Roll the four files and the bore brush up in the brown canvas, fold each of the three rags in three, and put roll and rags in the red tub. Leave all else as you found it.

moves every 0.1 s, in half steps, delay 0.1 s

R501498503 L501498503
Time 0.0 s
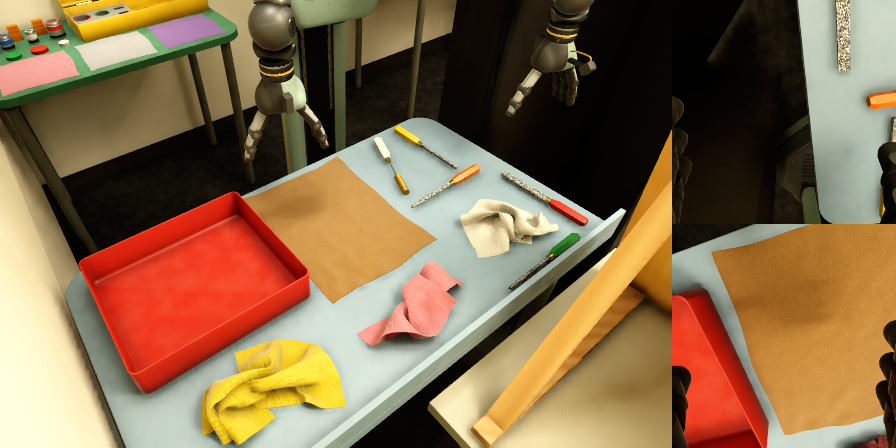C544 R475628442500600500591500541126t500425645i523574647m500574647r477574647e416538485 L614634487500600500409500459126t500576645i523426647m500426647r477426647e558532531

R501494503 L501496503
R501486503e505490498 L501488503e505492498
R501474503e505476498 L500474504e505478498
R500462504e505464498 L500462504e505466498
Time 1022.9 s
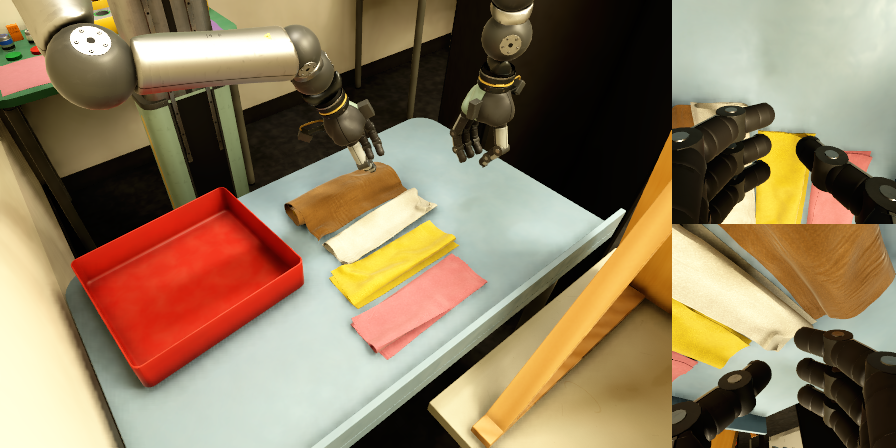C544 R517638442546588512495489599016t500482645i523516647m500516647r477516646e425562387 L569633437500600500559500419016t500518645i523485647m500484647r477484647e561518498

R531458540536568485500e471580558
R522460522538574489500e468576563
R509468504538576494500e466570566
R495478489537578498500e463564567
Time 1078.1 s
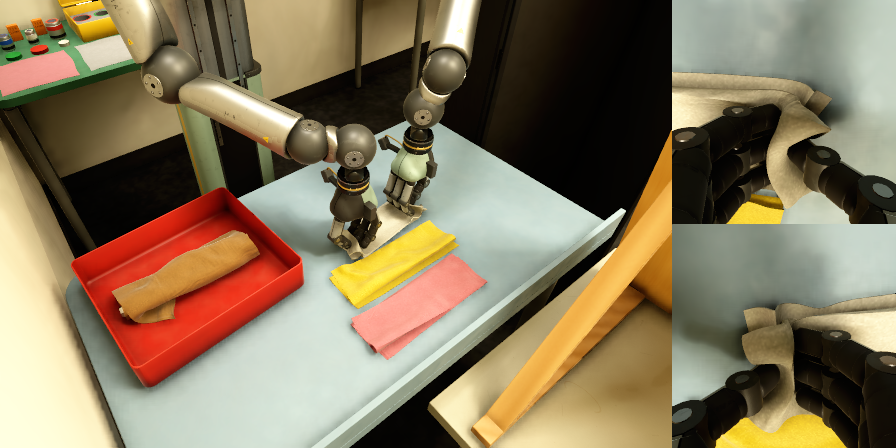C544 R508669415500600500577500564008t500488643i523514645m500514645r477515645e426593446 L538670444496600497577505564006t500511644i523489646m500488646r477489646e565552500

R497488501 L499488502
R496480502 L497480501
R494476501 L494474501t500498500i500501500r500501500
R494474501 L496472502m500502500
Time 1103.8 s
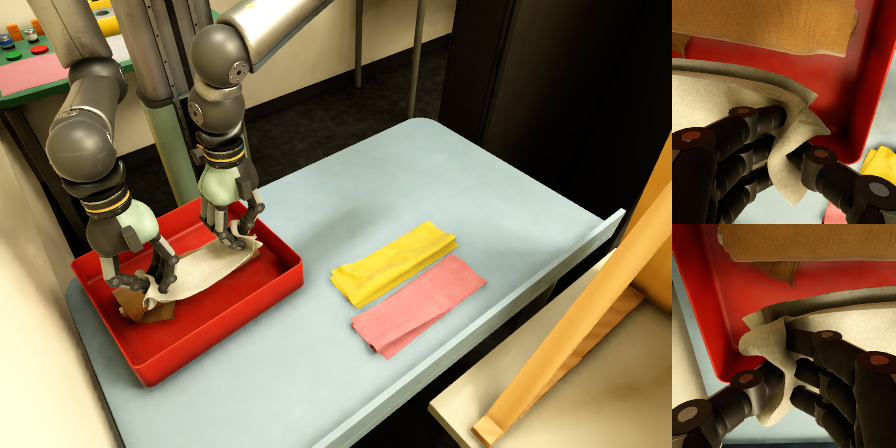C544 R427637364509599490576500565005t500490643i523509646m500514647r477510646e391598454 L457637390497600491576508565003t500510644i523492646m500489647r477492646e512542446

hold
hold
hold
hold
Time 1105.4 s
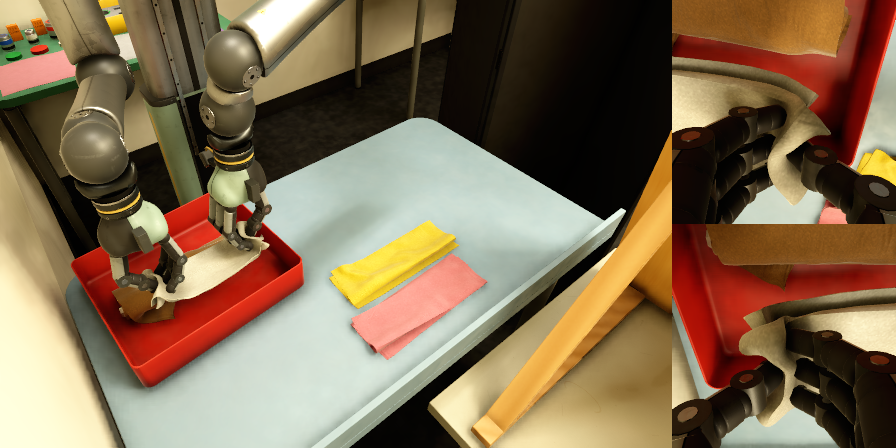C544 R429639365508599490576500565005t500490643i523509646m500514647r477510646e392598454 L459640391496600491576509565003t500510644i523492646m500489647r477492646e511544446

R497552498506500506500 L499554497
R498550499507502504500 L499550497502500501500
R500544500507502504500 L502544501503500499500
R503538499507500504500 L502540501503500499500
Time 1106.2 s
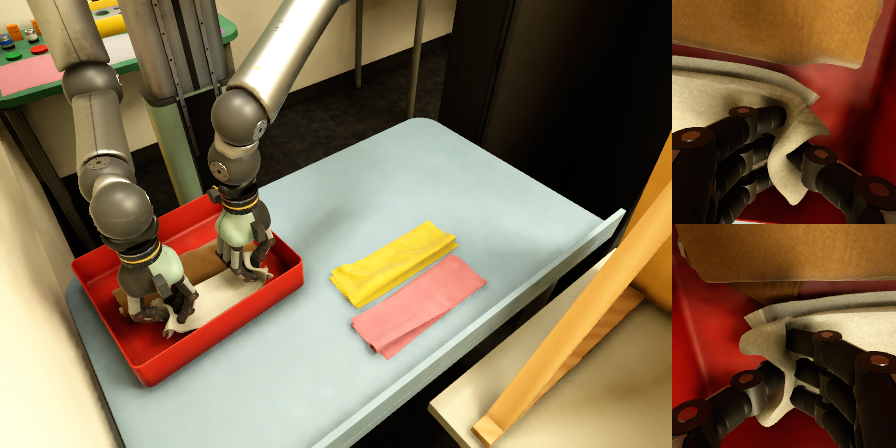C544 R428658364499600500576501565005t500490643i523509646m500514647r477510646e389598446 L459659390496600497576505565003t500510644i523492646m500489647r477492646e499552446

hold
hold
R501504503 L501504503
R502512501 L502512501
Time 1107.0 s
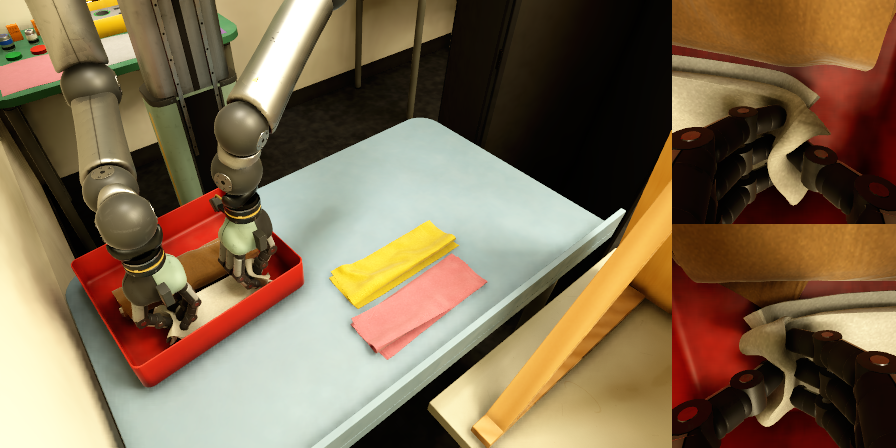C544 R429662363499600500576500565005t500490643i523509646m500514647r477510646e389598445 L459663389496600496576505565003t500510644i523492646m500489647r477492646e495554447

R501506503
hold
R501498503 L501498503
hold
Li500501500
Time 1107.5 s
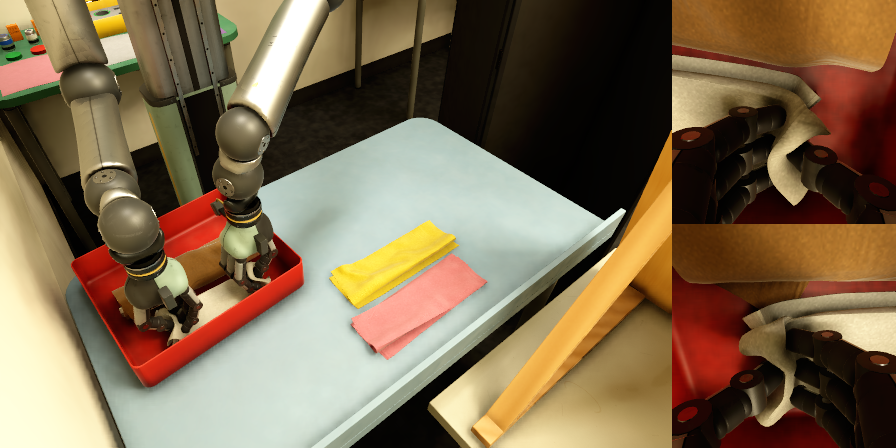C544 R429664363500600500576500565005t500490643i523509646m500514647r477510646e389598444 L459665389496600496576506565003t500510644i523492645m500489647r477492646e494555447

Rt500498500i500503500m500499499r500503500 Lt500501500i500497501m500500499r500497500
Rt500489501i500510501m500506500r500510501 Lt500510501i500489501m500492500r500489500
Rt500484502i500515501m500511500r500514501 Lt500516501i500484501m500487500r500484501
Rt500485501m500511500r500512500 Li500486500m500487500r500486500
Lt500510500i500491500m500492500r500491500
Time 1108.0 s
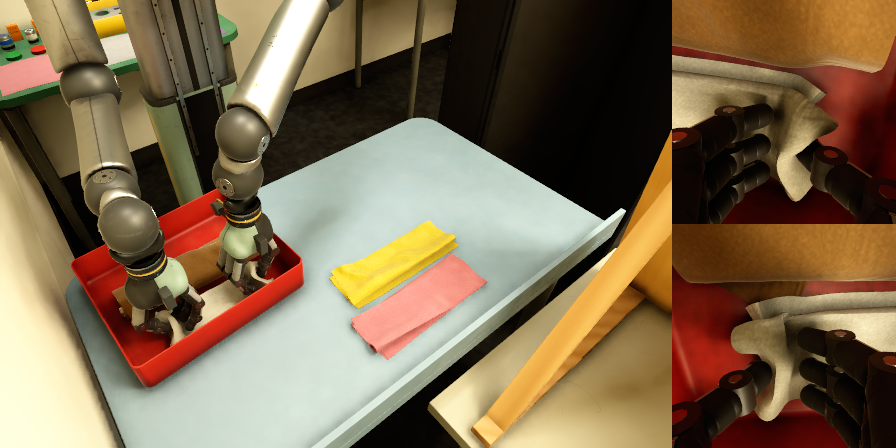C544 R429664363500600500576500565017t500483644i523517646m500518647r477518647e389598444 L459665389496600496576506565016t500517645i523484646m500483647r477484646e493555447

Rt500495500
Rm500501500
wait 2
R501496503 L501496503
hold
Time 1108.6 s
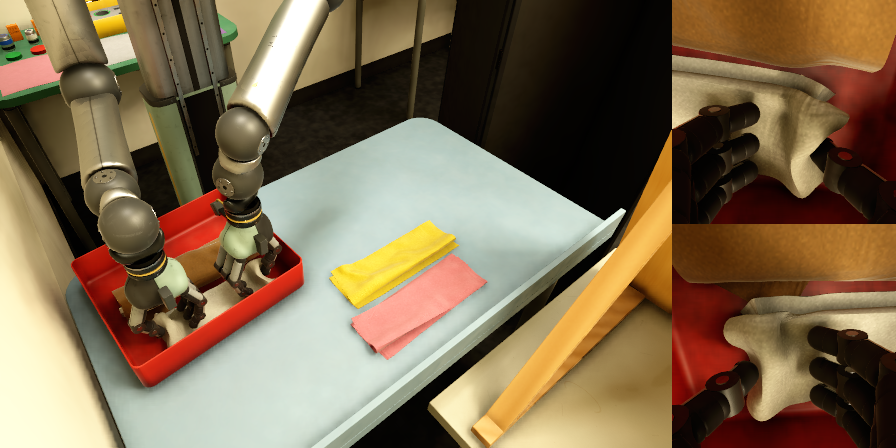C544 R429664363500600500576500565034t500473645i523525647m500525647r477525646e389598444 L459665389496600496576506565034t500526645i523475647m500475647r477475646e493555447

R502496504 L501496503
L499496502
R501496503
R501496503 L498496503
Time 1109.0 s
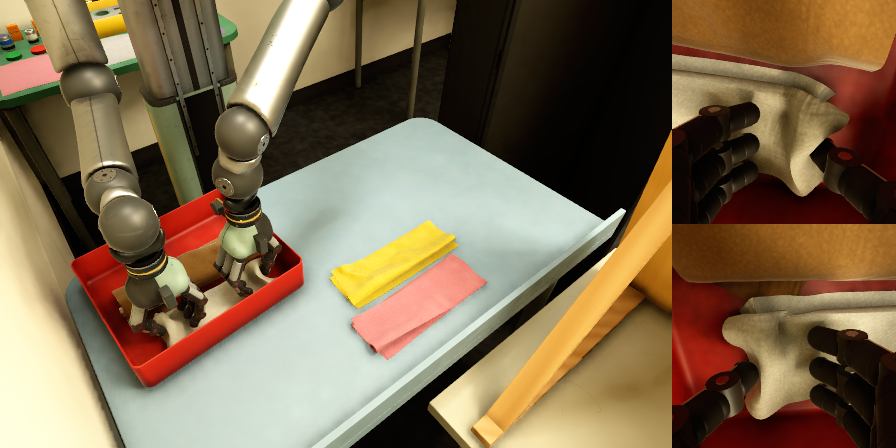C544 R429664363500600500576501565034t500473645i523525647m500525647r477525646e389598444 L459665389496600496576506565034t500527645i523475647m500475647r477475646e494554447

R501496503 L499496504
L501496503
R501496503
L501496503
hold
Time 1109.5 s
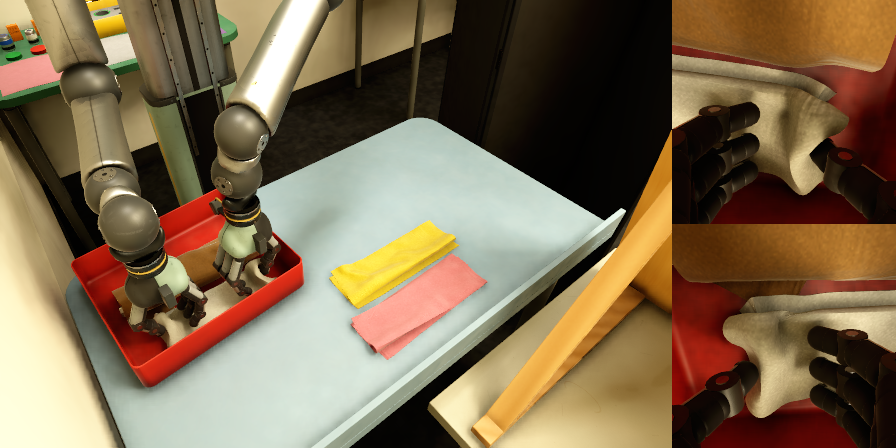C544 R429663363500600500576501565034t500473645i523525647m500525647r477525646e389598444 L459664389496600496576506565034t500527645i523475647m500475647r477475646e494554447

hold
hold
R501496503t500499500i500502500m500501500r500502500 L501496503t500502500i500498500m500498500r500498500
R499494502 L502494504
R497490501t500497500i500503500m500503500r500503500 L502490504t500503500i500497500m500497500r500497500
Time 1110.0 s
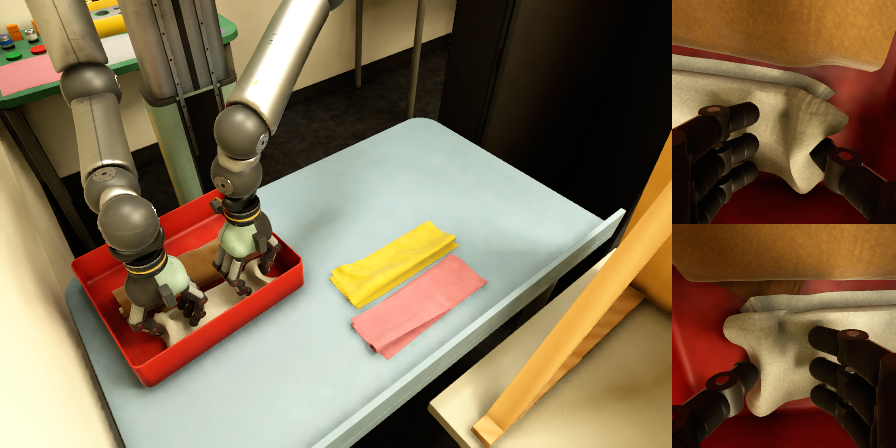C544 R429663363500600500576500565034t500473645i523525647m500525647r477525646e389598445 L459664389496600496576506565034t500527645i523475647m500475647r477475646e494554447

R497486501t500499500i500501500m500502500r500501500 L504486505t500502500i500499500r500499500
R497482501t500496500i500503500m500504500r500503500 L503482507t500503500i500497500m500497500r500497500
R499480502i500503500 L504480508
R500470500498500499500 L507470507t500502500m500498500
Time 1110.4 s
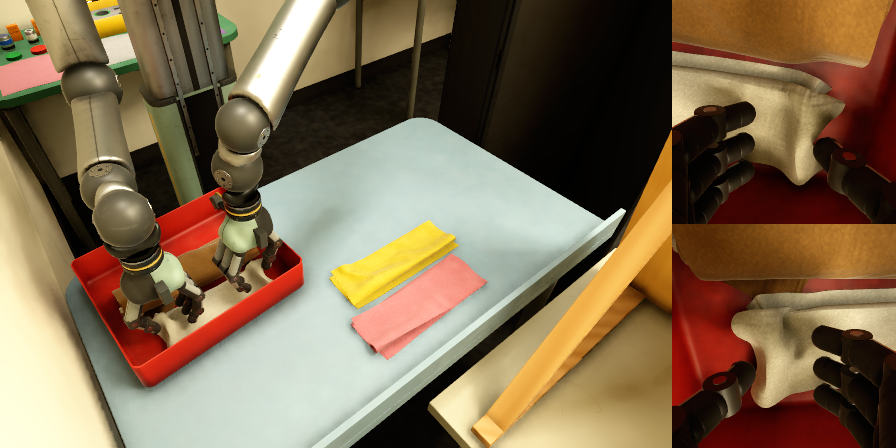C544 R429660363500600500576501565040t500470645i523528647m500529647r477528646e389598445 L460661389496600496576506565041t500530645i523472647m500472647r477472647e497553447

R500460500495500497500t500499500 L508458506
R503448499493500496500t500499500i500501500m500501500r500501500 L509448504t500502500i500499500m500499500r500499500e529470493
R504442501493500493500t500499500r500501500 L508444506i500499500m500499500r500499500
R503450499493500493500 L508450506
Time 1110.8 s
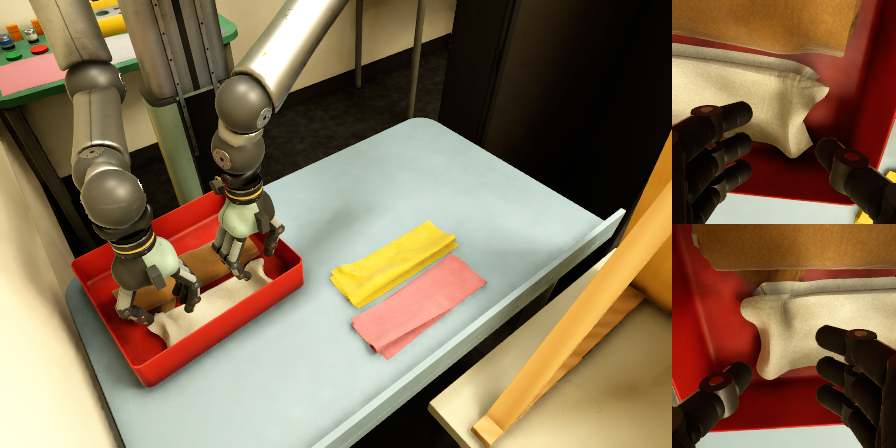C544 R429651362502600496576501565044t500469645i523530647m500530647r477530646e390598447 L462652390496600496576506565044t500532645i523470647m500470647r477470647e503549446

R502466501495500497500 L507464504502500501500
R502480501 L505480503
hold
R499498502
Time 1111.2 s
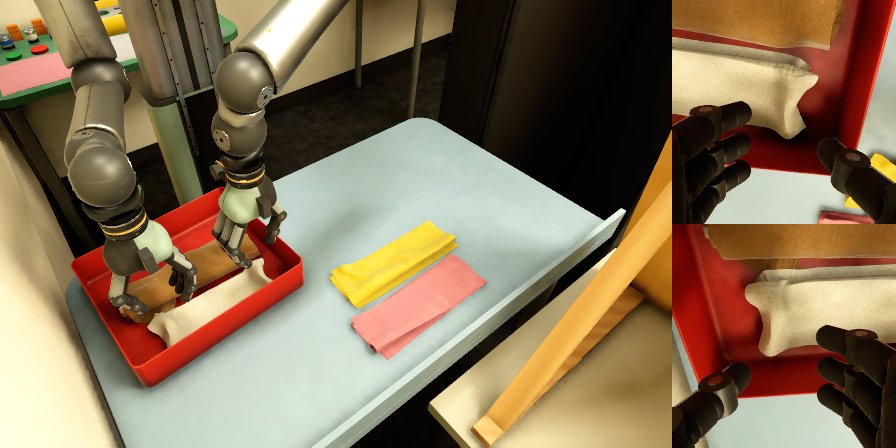C544 R429645362505600493576501565044t500468645i523530647m500531647r477530646e392598449 L463646390496600497576506565045t500532645i523470647m500470647r477470647e508545446

hold
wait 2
L499498504
hold
hold
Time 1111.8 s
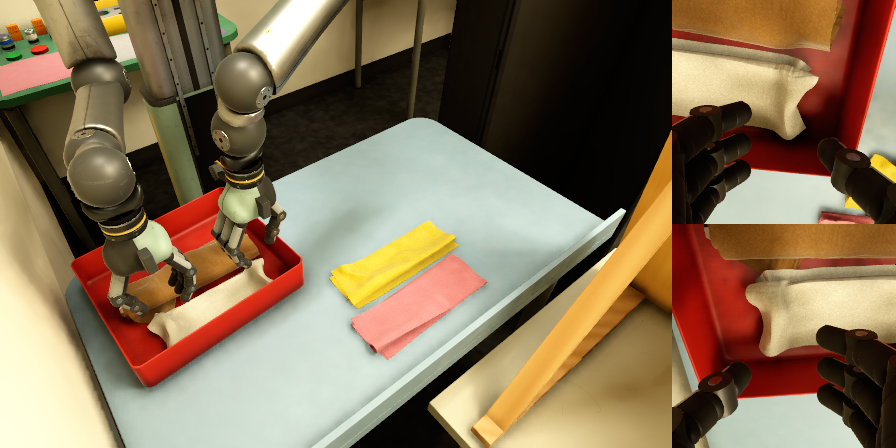C544 R429645362505600493576501565045t500468645i523530647m500531647r477530646e392598449 L463646390496600497576505565045t500532645i523470647m500470647r477470647e507545446

hold
R501500503t500502500i500499500m500499500 L501500503t500499500m500501500
R501502503t500505499i500497499m500497499r500498500 L499504502t500496500i500502500m500503500r500502500
R502508501502500501500t500503500i500497500m500496500r500497500 L499508502t500499500i500501500m500502500r500501500
R502512501i500498500m500498500r500499500 L497512501499500502500t500496500i500505500m500505500r500505500
R502516501504500501500t500505499i500497500m500497500r500497500 L497516501t500495500i500505500m500505500r500505500
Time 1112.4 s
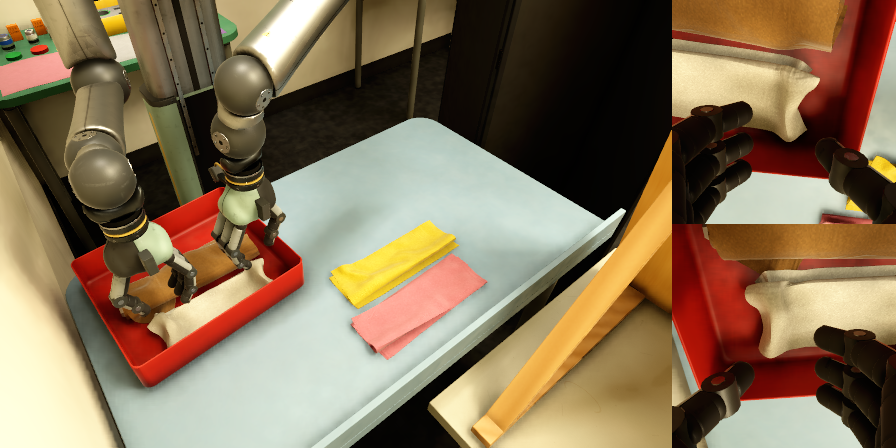C544 R429646362505600494576500565040t500471645i523528646m500528646r477529646e392598449 L462647390496600497576505565041t500531645i523470647m500471647r477470647e507546446

R501518503504500501500t500503500 L497518498497500501500i500505500m500505500r500505500
R503520502504500501500t500504500i500496500m500496500r500495500 L497522498497500501500t500495500i500505500m500506500r500505500
R502522501504500501500t500501500i500499500m500499500r500499500 L496522499t500495500i500505500m500506500r500505500
R502522501506500502500t500505499i500497500m500497500r500498500 L496522499499500502500t500495500i500505500m500506500r500505500
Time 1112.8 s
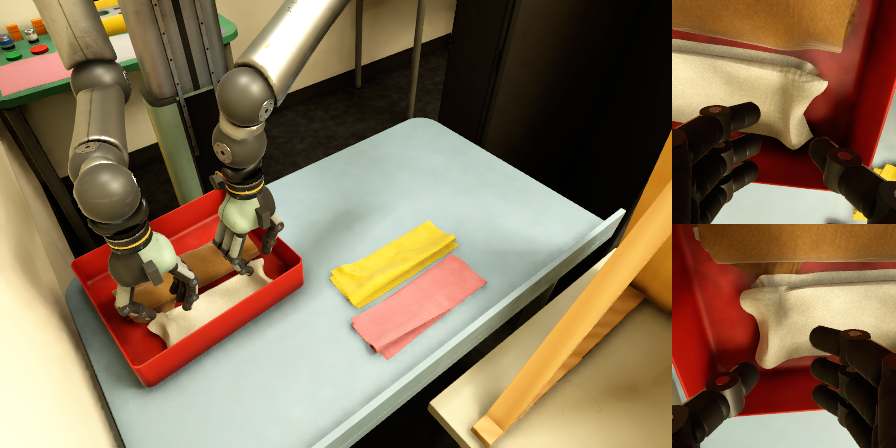C544 R429650362504600497576499565034t500474645i523526647m500526647r477527646e393598447 L462650389495600496576507565033t500527645i523475647m500476647r477475647e505548446

R502522501t500502500r500498500 L497524498t500495500i500505500m500505500r500505500
R502524501503500502500t500504500i500495500m500495500r500495500 L497524498499500502500t500495500i500505500m500504500r500505500
R501522503t500503501i500495500m500495500 L497522501t500495500i500505500m500505500r500505500
R502518504502500501500t500504500i500495500m500495500r500495500 L497520501497500501500t500495500i500505500m500505500r500505500
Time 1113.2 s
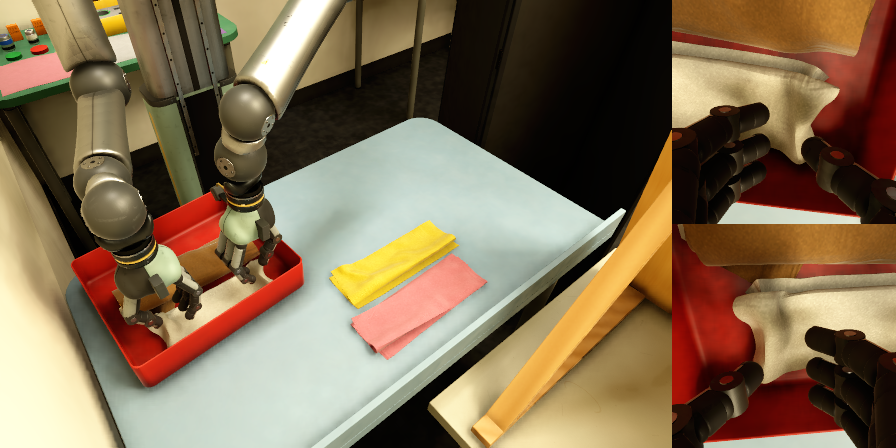C544 R430656361503600501576497565027t500477644i523522647m500522647r477523646e393598445 L461657388494600496576508565020t500521645i523482647m500483647r477482647e501551447

R502518504t500501500i500499500m500499500r500499500 L499518502t500495500i500505500r500505500
R505516503t500503499i500498500m500498500r500498500 L499516502499500502500t500499500i500501500m500501500r500501500
R504516505t500501500 L499516502t500495498i500502499m500503499r500502499
R504516505t500501500i500499500m500499500r500499500 L501516503t500498500i500501500m500501500r500501500
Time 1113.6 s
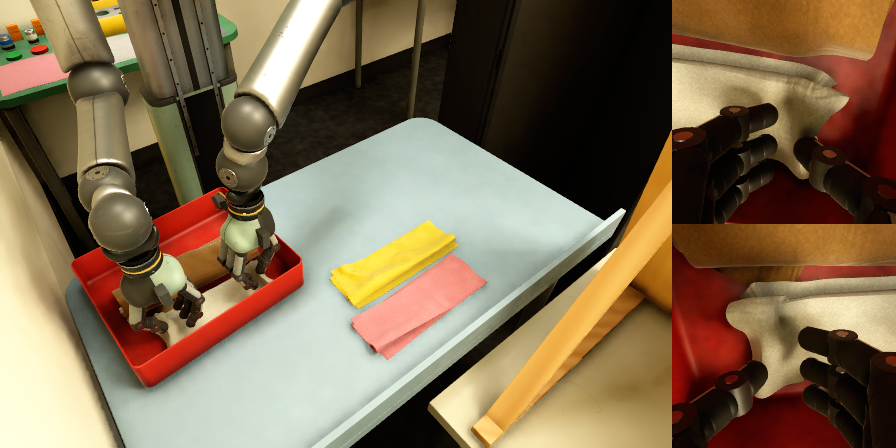C544 R430660362502600502576497565021t500480645i523519647m500519647r477520646e393598444 L460661388493600495576509565010t500516645i523487647m500488647r477487647e498553447

R504516505t500505499i500497499m500497499r500498499 L501514503t500497499i500502499m500502499r500502499
R504510505t500500501i500499500m500499500r500499500 L498510503t500494498i500504499m500504499r500504499
R501506506t500501500i500499500m500499500 L498508503t500500501i500501500m500499500r500500501
R501502503t500505499i500497500m500497500r500497500 Lt500499500m500501500r500500501
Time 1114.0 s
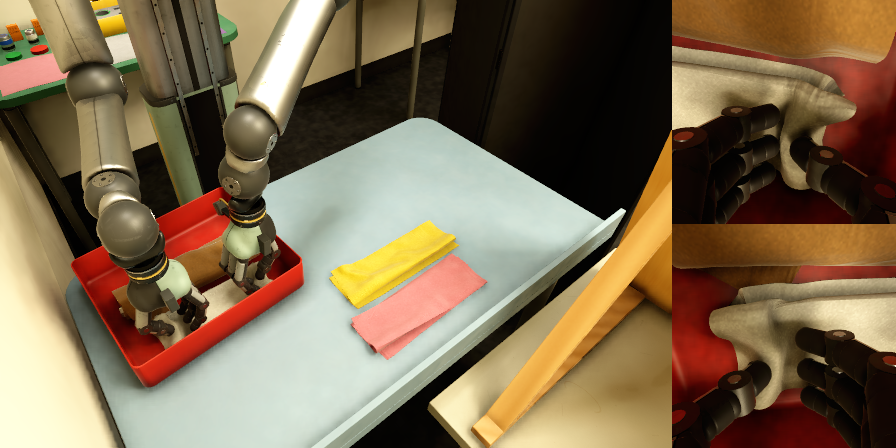C544 R431664362502600502576497565016t500482644i523516646m500516646r477518646e392598443 L460665388493600495575509565005t500512644i523489646m500490646r477489646e496555448

Rt500499500i500501500m500501500r500499500 Lt500502502i500498501m500497501r500499501
Rm500501500
hold
Lt500501500
hold
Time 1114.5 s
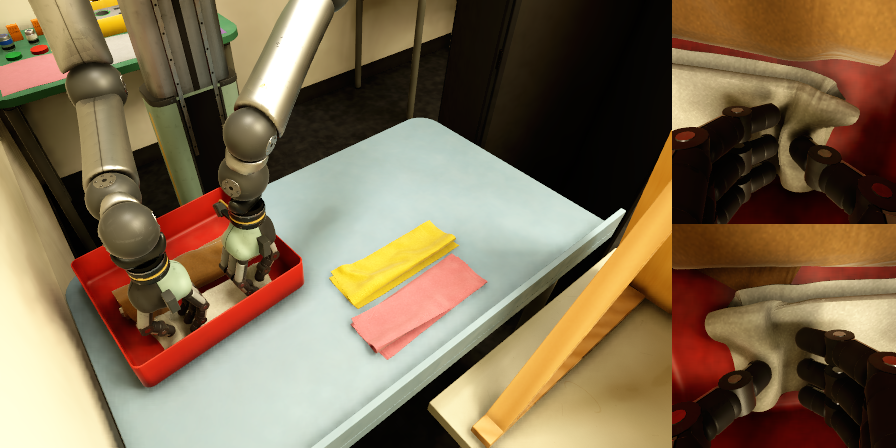C544 R431665362503600502576497565017t500481644i523517646m500517646r477517646e392598443 L460665388493600495575509565007t500513645i523488647m500488647r477488647e495555448

hold
R501500503 L502500504r500499500
R501504503m500501500r500501500 L502504504
R499508502 L502508504
R499510502i500501500 L501510503t500501500i500499500m500499500
R499508502 L501508503
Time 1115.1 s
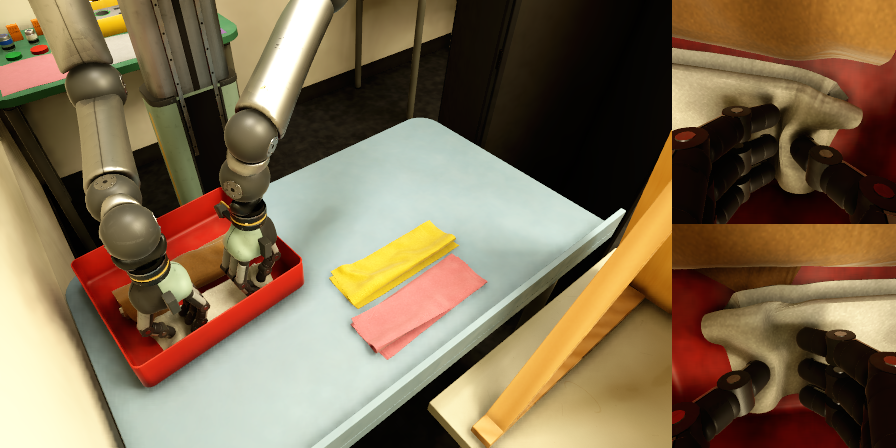C544 R431666362503600502576497565018t500481645i523517646m500517646r477517646e392598443 L460667388493600495575509565008t500514645i523488647m500488647r477488647e495555448

R499504502t500498500i500502500m500502500r500502500 L499506504t500502500i500498500m500498500r500499500
R497502501 L501502506
R497500501t500497500 Lr500498500
R497498501501500498500i500501500 L504498505t500503500i500499500m500498500
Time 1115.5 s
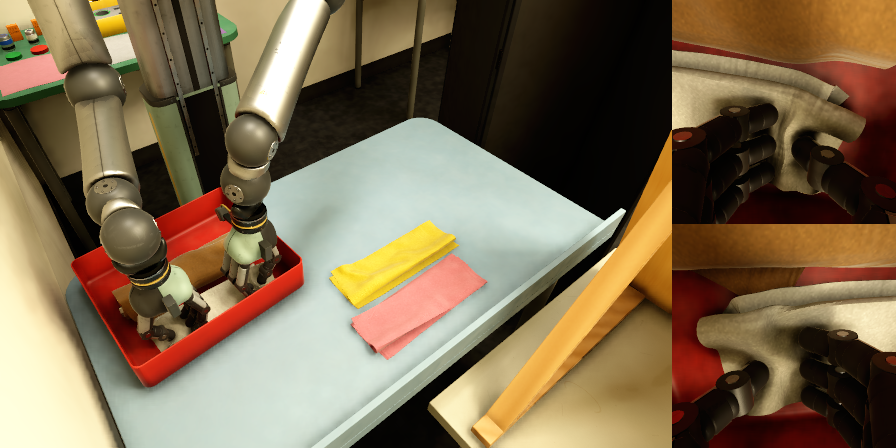C544 R431667362503600502576497565021t500480645i523519646m500519646r477519646e392598443 L460668388493600495575509565010t500515645i523486647m500487647r477487647e493556448

R496498499t500498500i500502500m500502500r500502500 L504500505i500499500r500498500
R496500499 L504500505501500498500t500504500i500498500m500498500r500498500
R497500501t500498500i500502500m500502500r500503500 L504498505
R496498499 L504498505t500505501i500498500m500498500r500498500
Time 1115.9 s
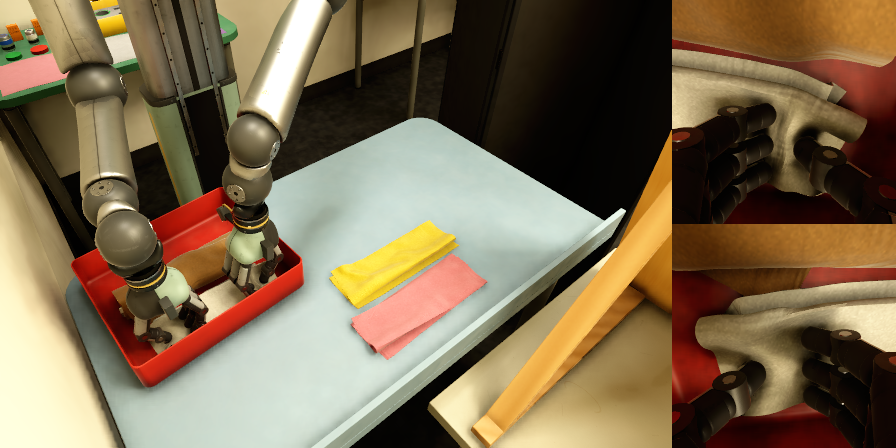C544 R430668361503600502576496565024t500478645i523521646m500521646r477520646e392597443 L461668388493600495575508565014t500516644i523485647m500485647r477485647e494556448

R496498499501500498500t500497500i500502500m500502500r500502500 Lt500505501i500498500r500498500
R497498501 L504500505t500505501i500498500m500498500r500498500
R497498501t500497500i500502500m500502500r500502500 L503500507501500498500t500505501i500498500m500498500r500498500
Lt500505501i500498500m500498500r500498500
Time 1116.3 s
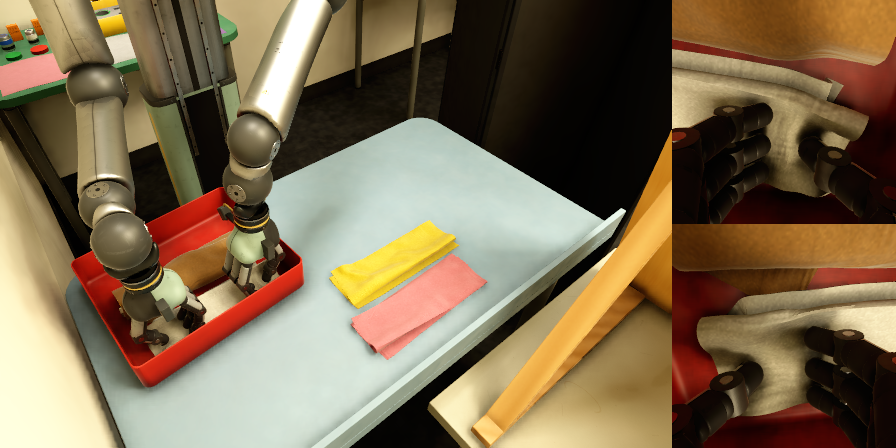C544 R429668361504600503576495565028t500476644i523522646m500522646r477523646e393597442 L461668389494600495576508565019t500520645i523483647m500483647r477483647e494556448

Rt500498501
hold
L502500504
hold
hold
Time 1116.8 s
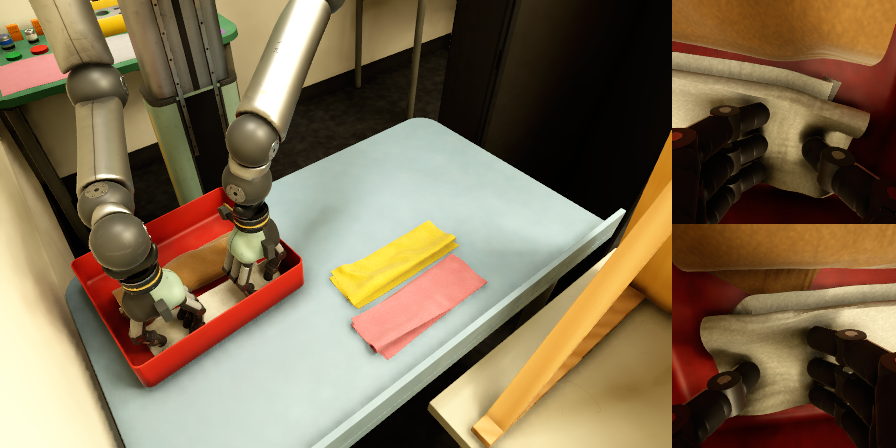C544 R429668361504600503576495565032t500474645i523524647m500524647r477524646e393597442 L462668389494600496576507565023t500522645i523481647m500481647r477481647e493556448

R501492503499500502500 L502492504
R501484503 L501484503
R502474504498500503500 L501474503t500501500
R504466505497500505500 L501466503t500499500i500498500m500499500r500498500
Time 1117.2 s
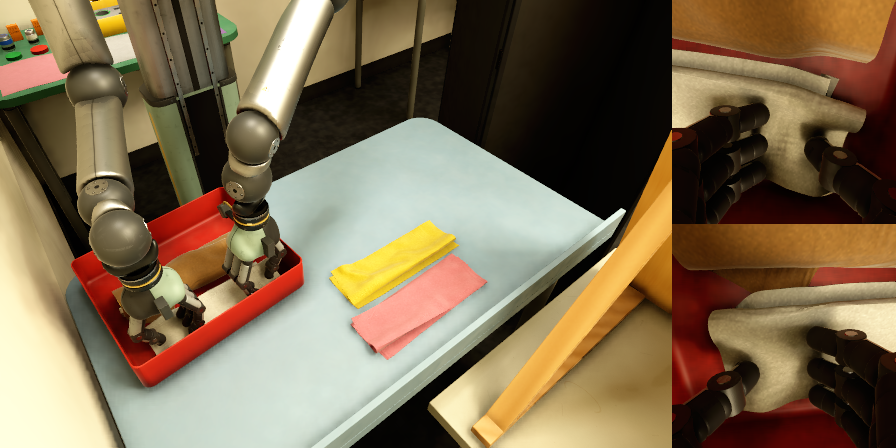C544 R429666361503600502576496565032t500474645i523524647m500524647r477524646e393597443 L462666389494600496576507565025t500524645i523481647m500481647r477481647e495556448

R504456505496500502500 L502456504
R505446503496500499500i500501500m500501500 L504446505501500498500i500498500m500498500r500498500
R505438503492500497500 L507438504502500497500t500500499i500498500m500498500e525466488
R508436503492500497500i500501500m500501500r500501500 L508436503i500499500e523462487
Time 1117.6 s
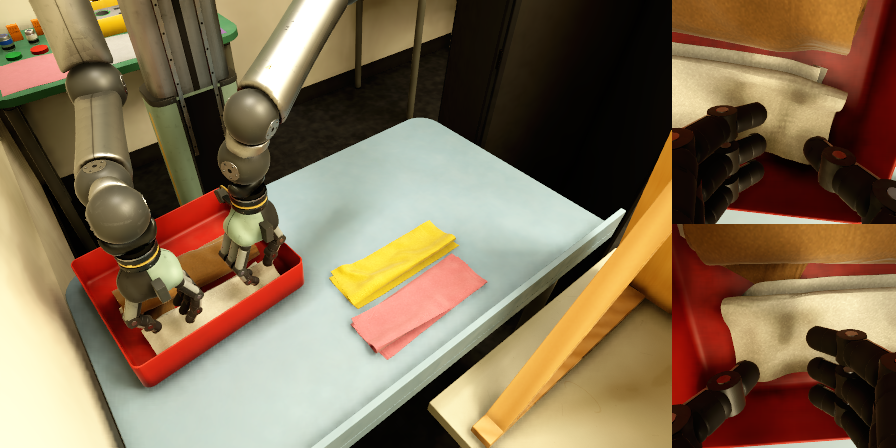C544 R430657361502600500576499565032t500474645i523524647m500524647r477524646e392598444 L462658389495600496576506565025t500523645i523479647m500480647r477479647e501552447

R509446504494500498500m500501500 L511444505502500497500t500502500i500498500m500498500r500498500
R514458504497500498500t500499499i500501500m500501500r500501500 L513456506i500499500
R521474509498500499500r500501500 L521474509t500502500i500498500m500498500r500498500
R529486510t500499500i500501500m500501500r500501500 L531486511
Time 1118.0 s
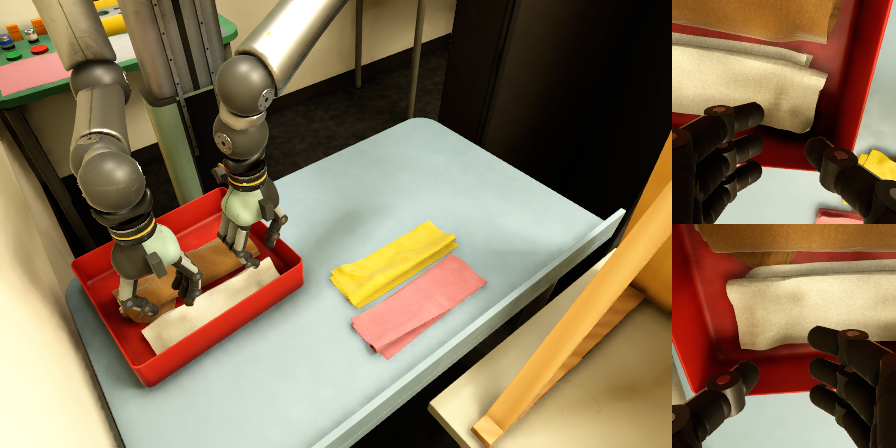C544 R432645361504600495576500565034t500473645i523525647m500525647r477525646e393598447 L465646390497600497576504565029t500524645i523478647m500478647r477478647e507545446

R542494513t500499500i500501500 L543492514500502500500t500502500i500498500m500498500r500498500
R551496517 L556492518i500499500
R561494521500502500500 L567492523t500502500i500498500m500498500r500498500
R570494525t500499500i500501500m500501500r500501500 L573494527500502500500i500499500
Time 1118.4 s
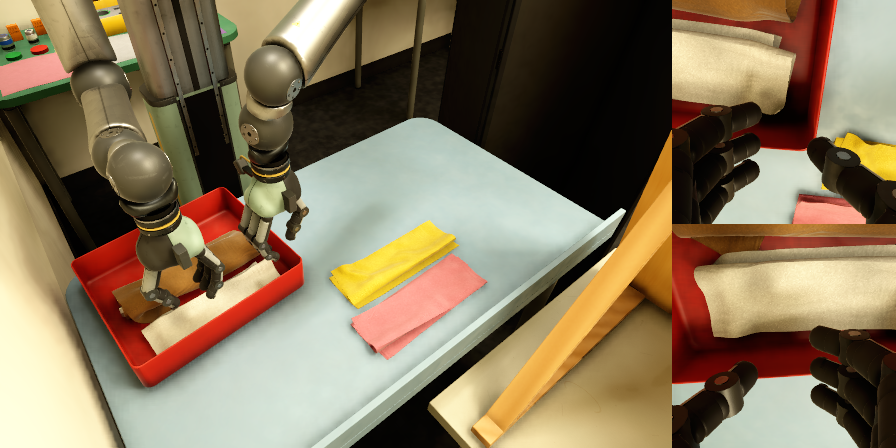C544 R442644364504600495576501565035t500473645i523526647m500526647r477526646e393598445 L475644393497600497576504564032t500525645i523476647m500476647r477476647e516544449

R576496526500502500500 L579496529t500502500i500498500m500498500r500498500
R578496528t500499500i500501500m500502500r500502500 L582496528502502501500i500499500
R579496526500502500500t500499500i500501500m500501500r500501500 L584496529t500502500i500498500m500498500r500498500
R578496528t500498500i500501500m500501500r500501500 L581496530500502500500e553484535
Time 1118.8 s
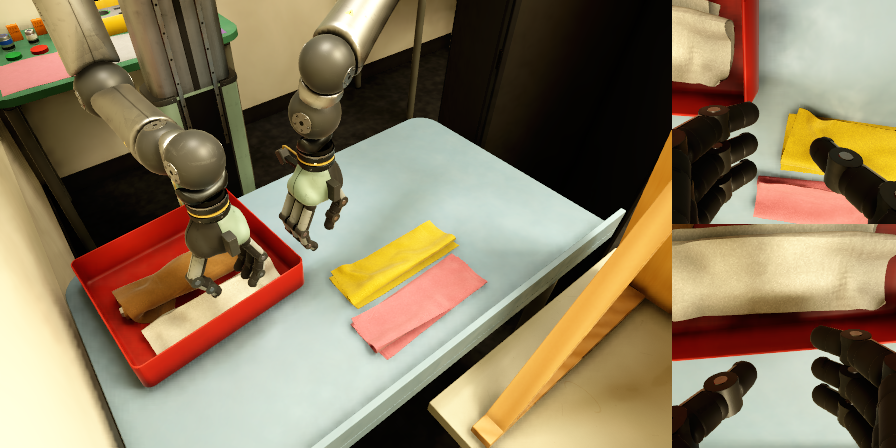C544 R459643370503600495577501563037t500472645i523527647m500527647r477527646e397597441 L493643398497600498577504563036t500527645i523474647m500474647r477474647e529543456

R573496527501502498500i500501500r500501500 L577496529t500502500i500498500
R569498526503502499500t500499500 L571498528500502500500
R566504527 L569504526500502500500
R560506525500502500500 L564508523
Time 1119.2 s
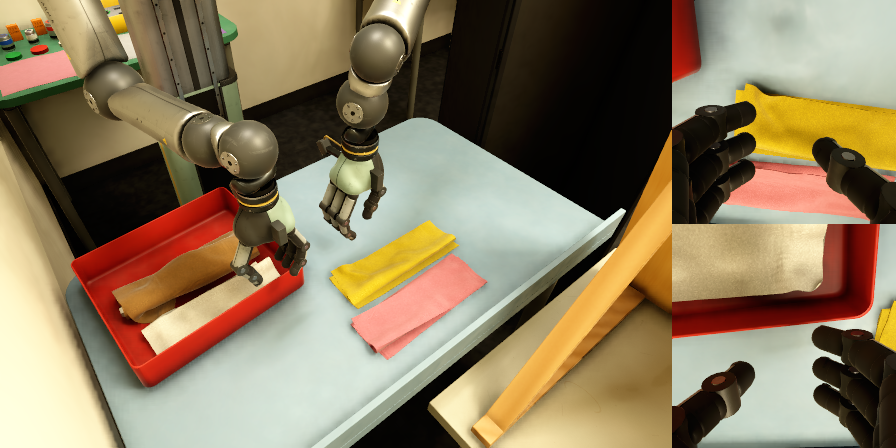C544 R473643374503600496578501562039t500470645i523527647m500527647r477528646e403595436 L508643403497600498578504562038t500529645i523473647m500473647r477473647e540540464

R535504516 L539506517
hold
R497500501501500498500
hold
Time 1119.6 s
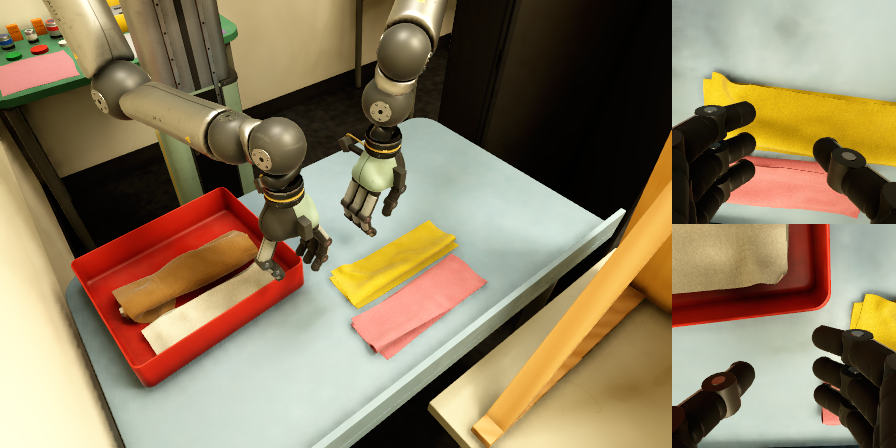C544 R482644378502600496579501562039t500470645i523528647m500527647r477528646e407594434 L517645407497600498578504562039t500529645i523472647m500473647r477473647e545539469

R512504508i500501500m500501500 L513504506t500501500i500499500m500499500r500499500
R544516520502500501500 L547516517500502500500
R568528528502502501500 L571530528
R574534533502502501500 L580538531500502500500
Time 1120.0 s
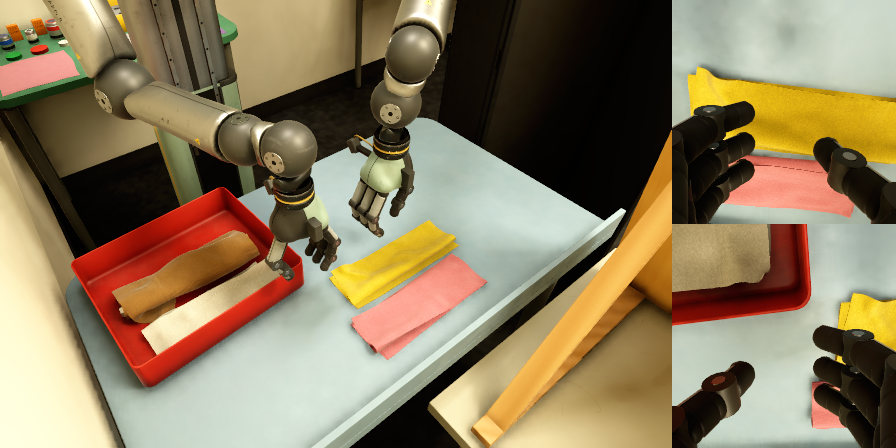C544 R486646379502600497579500561039t500470645i523528647m500528647r477528646e410593434 L521646408497600498579504561040t500530645i523472647m500472647r477472647e546540471

R570536532502502501500e554474473 L574540530
R565536529502502501500e557470473 L568538528498502499500
R556536525503502499500 L560536525
R548532522503502499500 L551532522
